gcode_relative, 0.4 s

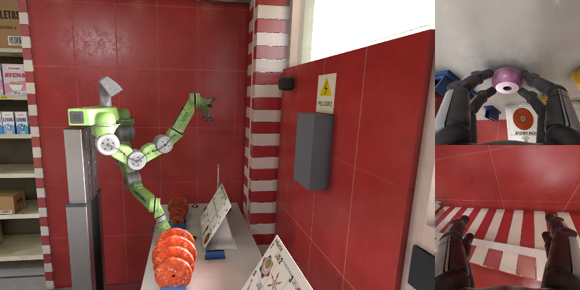R 647 178 773, 44 86 -26, 12 23 97, 126, tips 18 -74 147, 18 74 147, -18 74 147, -18 -74 147. L 412 -168 23, 42 -12 -90, 26 96 -1, 45, tips 18 29 147, 18 -32 147, -18 -28 147, -18 28 147. Base. Camera 484 -1673 864, 11 98 -17, 99 -11 1

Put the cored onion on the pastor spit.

T1 G91 G1 X0.1 Y-0.4 Z0.0
T2 G91 G1 X-0.3 Y0.2 Z6.6 A0.0 B0.0 C0.0 S40.1
T2 M100 (thumb) 0.0 4.0 0.2
T2 M100 (index) 0.0 2.3 -0.7
T2 M100 (middle) 0.0 -3.5 -0.8
T2 M100 (ring) 0.0 2.5 0.1
